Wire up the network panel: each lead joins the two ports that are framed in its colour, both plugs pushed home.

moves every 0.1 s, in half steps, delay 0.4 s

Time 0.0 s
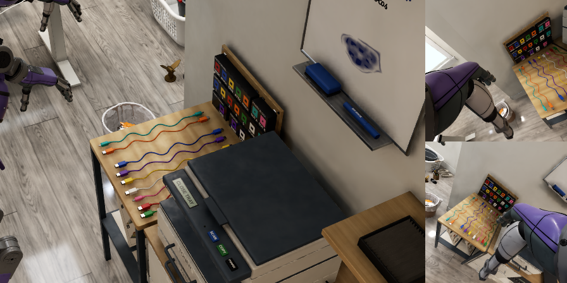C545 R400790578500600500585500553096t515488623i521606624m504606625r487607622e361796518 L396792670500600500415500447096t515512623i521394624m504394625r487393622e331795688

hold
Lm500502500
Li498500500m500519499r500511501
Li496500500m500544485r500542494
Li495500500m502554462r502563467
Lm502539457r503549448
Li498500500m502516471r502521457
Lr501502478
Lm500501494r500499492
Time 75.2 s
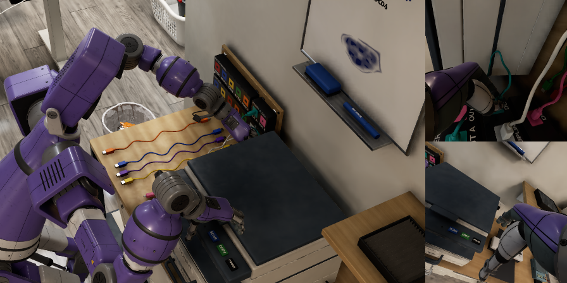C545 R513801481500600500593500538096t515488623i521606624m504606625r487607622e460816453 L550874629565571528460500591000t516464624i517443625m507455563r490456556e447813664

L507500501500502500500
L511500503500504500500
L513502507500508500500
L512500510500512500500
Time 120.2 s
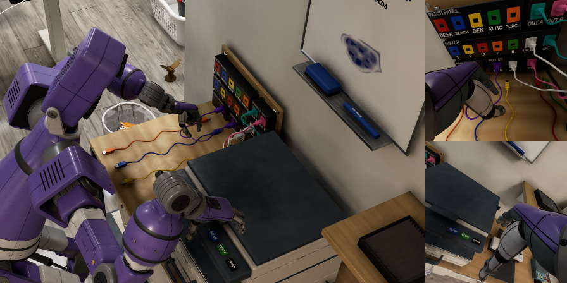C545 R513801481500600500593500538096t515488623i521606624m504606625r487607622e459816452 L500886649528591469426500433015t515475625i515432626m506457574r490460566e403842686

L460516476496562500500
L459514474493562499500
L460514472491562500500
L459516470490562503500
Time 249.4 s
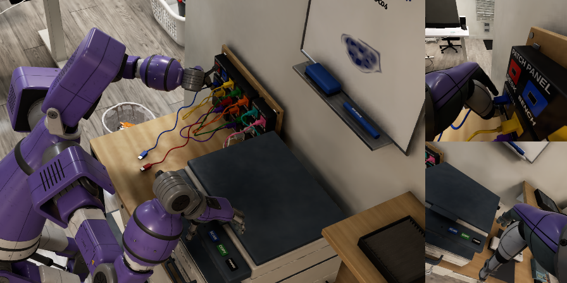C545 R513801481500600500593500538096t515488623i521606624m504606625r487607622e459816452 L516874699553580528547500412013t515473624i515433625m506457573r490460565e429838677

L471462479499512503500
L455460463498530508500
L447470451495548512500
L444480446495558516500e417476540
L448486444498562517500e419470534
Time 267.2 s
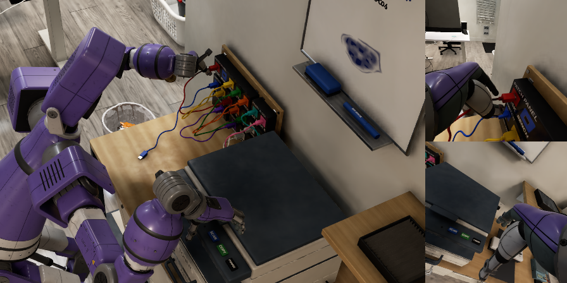C545 R513801481500600500593500538096t515488623i521606624m504606625r487607622e460816453 L512855696557576530547500412008t515469624i515436625m507457574r490460566e426833680

Lt500496500i501504500
Lt500496500i500504500
Lt500496500i500503500
Lt500499500i500501500
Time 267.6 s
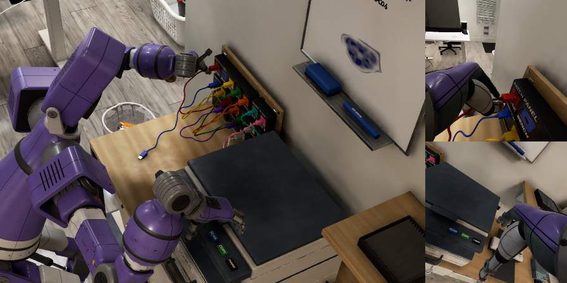C545 R513801481500600500593500538096t515488623i521606624m504606625r487607622e460816453 L512855696557577530547500412002t515466624i516440625m507457574r490460566e426833680

Lt501496498i501505498m500500499r500500499
Lt501492497i502509497m500500497r500500497
Lt501491497i502510497
Lm500500497r500500497
Lt501491497m500500497r500500497
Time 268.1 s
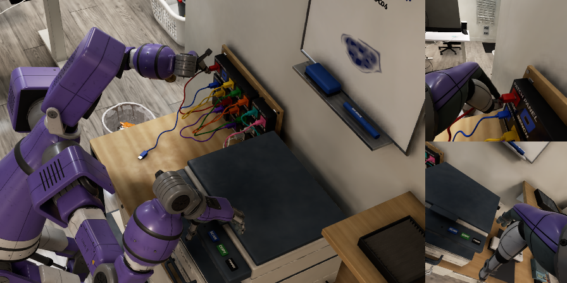C545 R513801481500600500593500538096t515488623i521606624m504606625r487607622e460816453 L512855696557577530547500412000t515462624i516443625m507457574r490459565e426833680

Li501510496m500500497
Lt501490497m500500497r500500497
L503500501t501489497i501511496m500500497e501492502
L508500502t501489496m500500497r500499497
L512500505t501488496i502512496m500500497
L514502506t502486495i502514494r500499498
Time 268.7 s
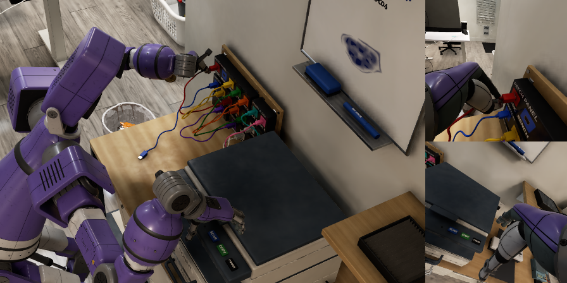C545 R513801481500600500593500538096t515488623i521606624m504606625r487607622e460816453 L512855696557577530547500412000t515462624i517444625m507457568r490459561e426833680

L515502508t504485495i503516494m500499498r500499498
L518502508t504485494i503517493
L521500509m500499499r500499499
L524502512
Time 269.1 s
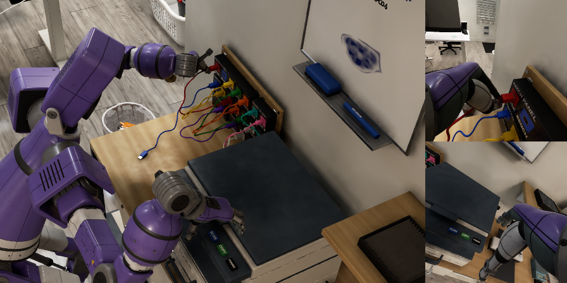C545 R513801480500600500593500538096t515488623i521606624m504606625r487607622e459816452 L512855696557577530547500412000t513460624i516443626m507457565r490458557e427832679

L526500511
hold
L520500508
L511500503
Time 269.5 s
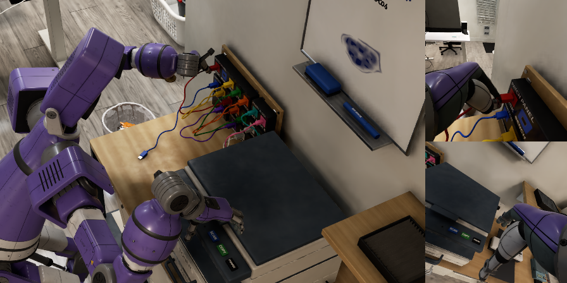C545 R513801480500600500593500538096t515488623i521606624m504606625r487607622e459816452 L513855697556577530547500412000t512460623i516444625m507455563r490457556e428832679

L502500499
L497502495
L495500496
hold
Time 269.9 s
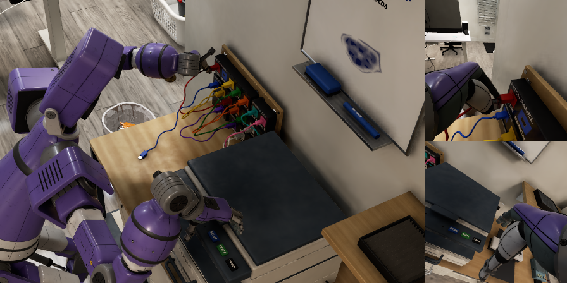C545 R512801480500600500593500538096t515488623i521606624m504606625r487607622e459816452 L513855697556577530548500412000t512461623i516444625m507455563r490457556e428832679

hold
hold
Lt503487495i503514494r500500501
Lt502496498i501505497m500501504r500501504
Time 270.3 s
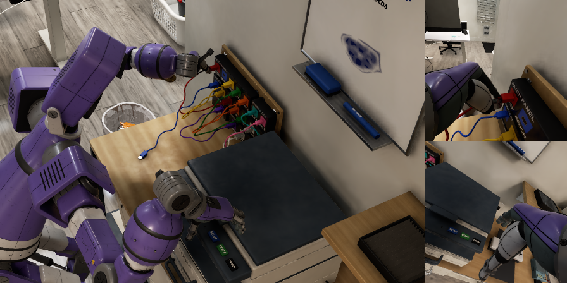C545 R513801481500600500593500538096t515488623i521606624m504606625r487607622e459816452 L513855697557576530547500412000t513461623i516444625m507455563r490457556e427833679

Lt501506501i499495500m499501509r500503507
Lt501510501i498492501m499500507r500501506
Lt501510501i499492501m500500503r500501506
Lt500506500m500500502
L500502500t500501500i500499500m500500502
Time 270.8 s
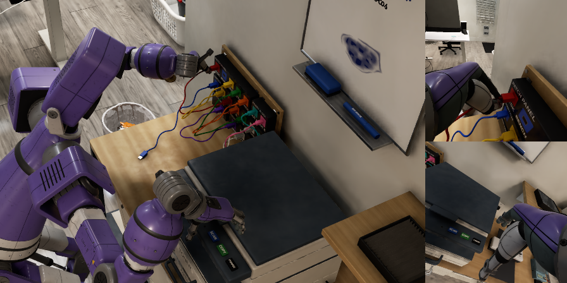C545 R513801481500600500593500538096t515488623i521606624m504606625r487607622e459816452 L513855697557577530547500412000t514462624i516443625m507456568r490459560e427833679

Lm500500502r500500501
Lm500500502
hold
hold
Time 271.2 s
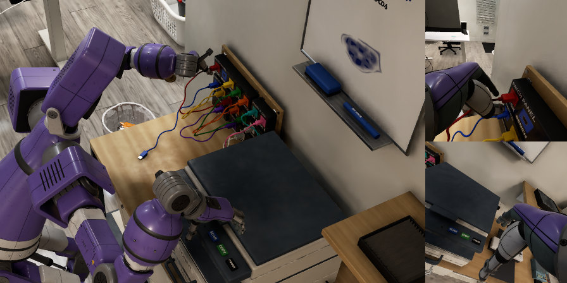C545 R513801481500600500593500538096t515488623i521606624m504606625r487607622e459816452 L512855696557576530547500412010t515471624i515435626m506456572r490460565e427833680

L487478493497506506500t500503500i500497500
L475456486492514515500
L468446483487524527500t500503500e485456515
L466450484482532539500
L470466482479538545500
L474484482476540544500e491464505
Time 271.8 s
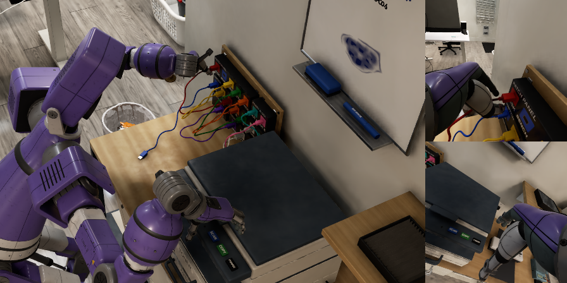C545 R513801481500600500593500538096t515488623i521606624m504606625r487607622e459816452 L512854696556578529545500411011t515471624i515435626m506456574r490460566e426832680

L472502481475544543500e486464508
L468514478475544538500e476468510
L464526474474546536500e476480510
L465528473472546533500
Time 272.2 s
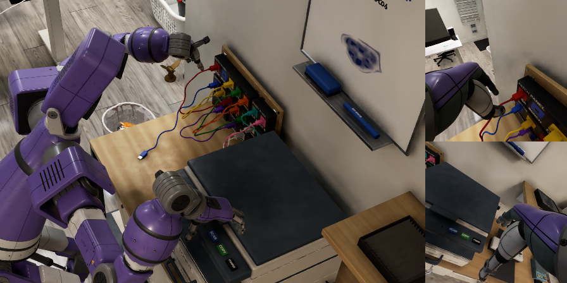C545 R513801481500600500593500538096t515488623i521606624m504606625r487607622e460816453 L503844691535593505522497403015t515474624i516433626m506456574r490460566e423822683

L467534477470548529500
L470532478469550523500
L471530479470550520500
L471530479469550519500
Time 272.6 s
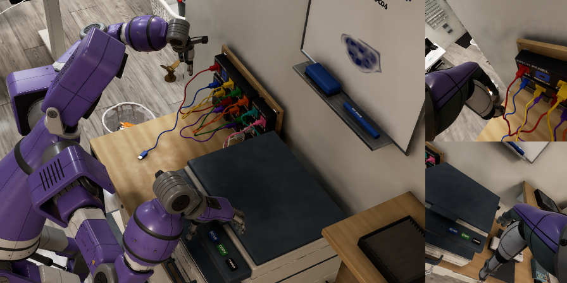C545 R513801481500600500593500538096t515488623i521606624m504606625r487607622e460816453 L497847686510598483497484401015t515474624i516433626m506456574r490460566e420817684

L472532477467552515500
L472534477466552509500
L473534478466552504500
L473538478464552501500
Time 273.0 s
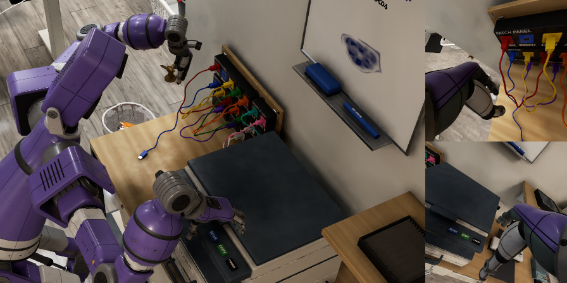C545 R513801481500600500593500538096t515488623i521606624m504606625r487607622e459816452 L488854679479590462465457417015t515474624i516433626m506456574r490460566e416820685

L474540477462552497500e486524503
L474542477462550493500e480520504
L474544477463550486500e475526504
L476546476465548480500
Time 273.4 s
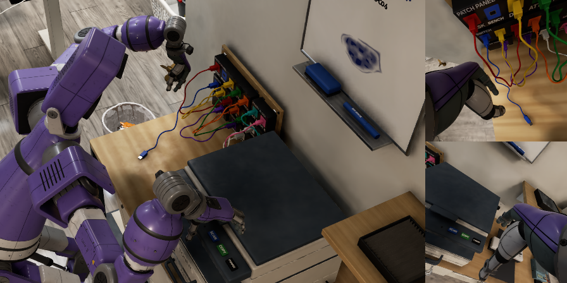C545 R513801481500600500593500538096t515488623i521606624m504606625r487607622e460816453 L481861674458578454442437448015t515474624i516433626m506456574r490460566e413825686

L476550476464546476500
L477552478465544473500
L479558477466540466500
L478564476468536461500
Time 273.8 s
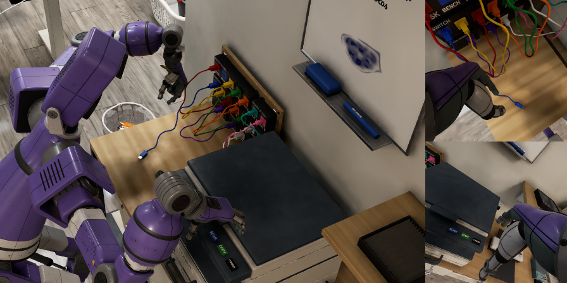C545 R513801481500600500593500538096t515488623i521606624m504606625r487607622e460816453 L476868670446569452427433484015t515474624i516433626m506456574r490460566e410829687

L475570475470534457500
L474576473471530454500
L475576475476524454500
L476574476480518458500
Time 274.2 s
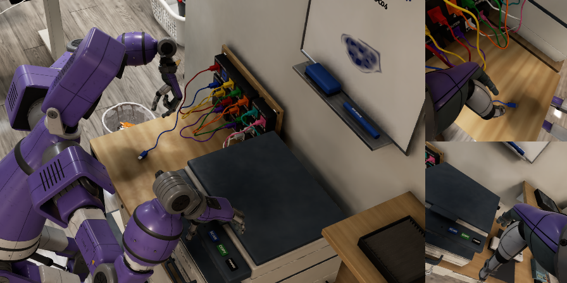C545 R513801481500600500593500538096t515488623i521606624m504606625r487607622e459816452 L471881664446569452416454528015t515474624i516433626m506456574r490460566e403839687

L481566481489512472500
L487554484494508485500
L494530489
L498512496499500498500
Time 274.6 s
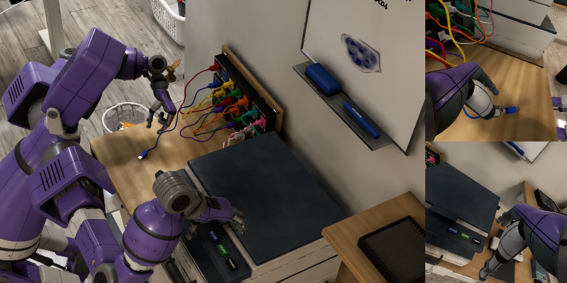C545 R513801481500600500593500538096t515488623i521606624m504606625r487607622e459816452 L466896659459575448415489551015t515474624i516433626m506456574r490460566e395847685

hold
hold
L489506483
L480514470
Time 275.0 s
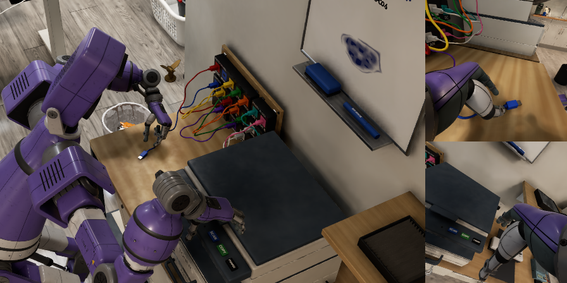C545 R513801481500600500593500538096t515488623i521606624m504606625r487607622e459816452 L464906656464577446417500555015t515474624i516433626m506456574r490460566e393851684

L477520469
L483520477
L490524485
L494522494
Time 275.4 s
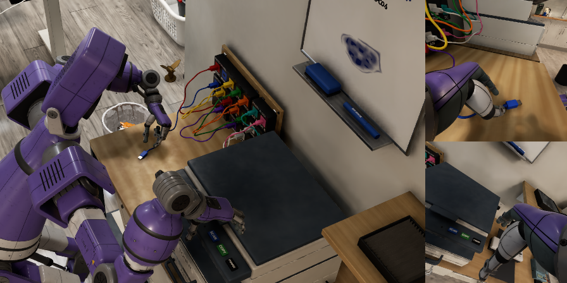C545 R513801481500600500593500538096t515488623i521606624m504606625r487607622e459816452 L463907653465577446417500555015t515474624i516433626m506456574r490460566e391851684

L496516497
hold
hold
Lt499495500i500505500
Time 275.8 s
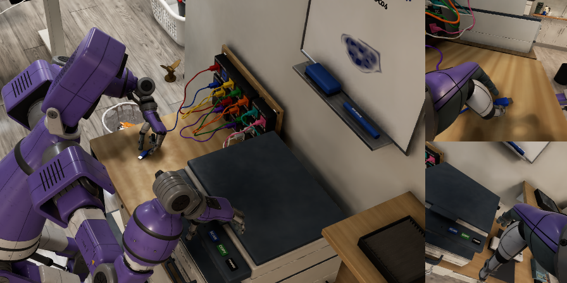C545 R513801481500600500593500538096t515488623i521606624m504606625r487607622e459816452 L460911649465577446417500555015t515474624i516433626m506456574r490460566e389852683

hold
Lt499495500i500506500
Lt499495500i500506500
Lt499495500i501506500
Lt499495500i501507500
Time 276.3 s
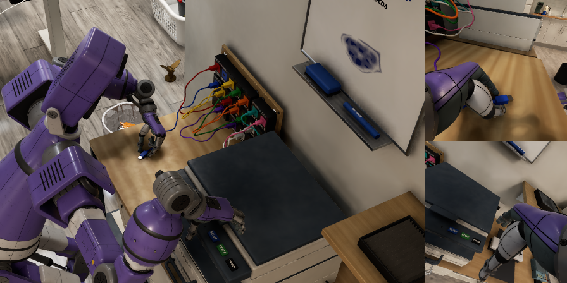C545 R513801481500600500593500538096t515488623i521606624m504606625r487607622e459816452 L460912649465577446417500555013t516473624i516434626m506456574r490460566e389853683

Lt499493498i501508498
Lt501482493i503519492m500500497r500500498
Lt502471487i505528485r500500497
Lt502468486i505529485m500500497r500500497
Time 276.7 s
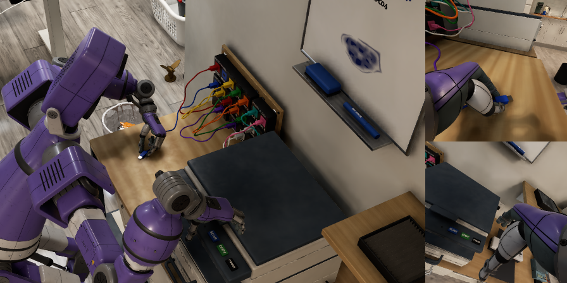C545 R513801481500600500593500538096t515488623i521606624m504606625r487607622e459816452 L460912649465577446417500555005t516468625i516440626m506456574r490460566e389853683

Lt502468486i505529485m500500497r500500497
Lm500500497r500500497
Lm500500497r500500497
hold
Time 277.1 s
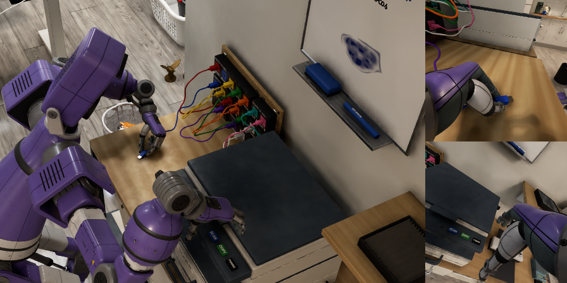C545 R513801481500600500593500538096t515488623i521606624m504606625r487607622e459816452 L459912649465577446417500555003t517467624i516443625m506456572r490460564e389853683

Lm500500497r500499497
L505486502502498504500
L512462505504496512500m500500497r500499498
L524438512508490523500t503472488i505527487m500500497r500499498
L538428520512486539500t502480493i503519492
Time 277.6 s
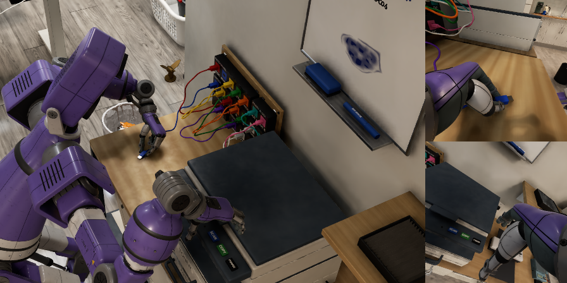C545 R513801481500600500593500538096t515488623i521606624m504606625r487607622e459816452 L459912649465577446417500555003t517467624i516443625m506456568r490459559e389853683

L544430527517480550500t502483494i503516494m500499498r500499499
L546432527523474551500t502480493i503519493
L541440526527468547500t502482494i502518493
L537444523530466543500t501486495i502516494e551460502
